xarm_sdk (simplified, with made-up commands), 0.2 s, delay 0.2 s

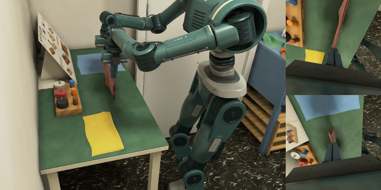R 471 -273 913, 7 2 -100, -98 -18 -7, 2. L 441 -99 914, 6 1 -100, -98 -18 -6, 2. Base. Camera 475 1065 1583, -12 -82 -55, -99 12 4
right.set_servo_cartesian([471.3, -272.8, 913.0, -176.1, 0.6, -79.4])
right.set_gripper_position(15)
left.set_servo_cartesian([441.1, -98.7, 914.3, -176.5, 0.0, -79.5])
left.set_gripper_position(14)
base.move(0.0, 0.0, 0.0)

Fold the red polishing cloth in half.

right.set_servo_cartesian([468.3, -236.6, 913.0, -173.9, 0.2, -79.4])
right.set_gripper_position(0)
left.set_servo_cartesian([437.8, -62.6, 914.5, -174.2, 0.0, -79.5])
left.set_gripper_position(0)
